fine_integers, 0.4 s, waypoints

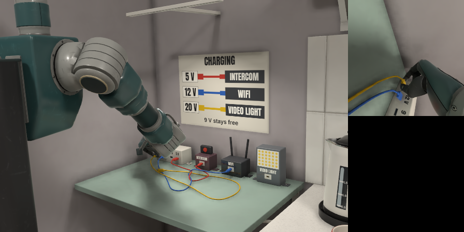R 739 27 36, 63 -22 -74, 32 95 -1, 2, tips 16 35 124, 16 59 125, 7 45 63, -10 43 56, -22 42 51. Base. Camera -595 -589 455, 92 36 -17, 35 -93 -5
73870,2670,3631,3828,23795,-1664,214,1566,3511,12398,1578,5939,12549,655,4512,6292,-984,4279,5625,-2199,4152,5088,0,0,0

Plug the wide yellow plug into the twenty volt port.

74199,2367,3631,3802,23783,-1723,0,1911,6453,11027,2151,2967,11062,647,4475,6410,-1003,4280,5623,-2117,4068,5235,18,-4,-7
